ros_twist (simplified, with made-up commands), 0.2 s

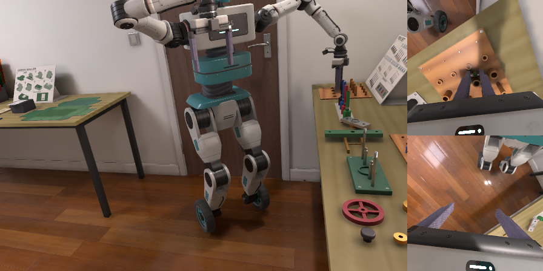R 388 -209 1076, 0 0 -100, 0 100 0, 128. L 176 659 768, 0 -1 -100, -46 89 -1, 26. Base. Camera 1389 -687 1264, -86 34 -39, 42 90 -13

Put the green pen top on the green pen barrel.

right_twist: {linear: {x: 0.000, y: 0.000, z: 0.000}, angular: {x: 0.00, y: 0.00, z: 0.00}}
right_gripper: {position: 0.128}
left_twist: {linear: {x: 0.008, y: -0.056, z: 0.063}, angular: {x: 0.01, y: -0.01, z: -0.24}}
left_gripper: {position: 0.000}
cmd_vel: {linear: {x: 0.000, y: 0.000}, angular: {z: 0.00}}
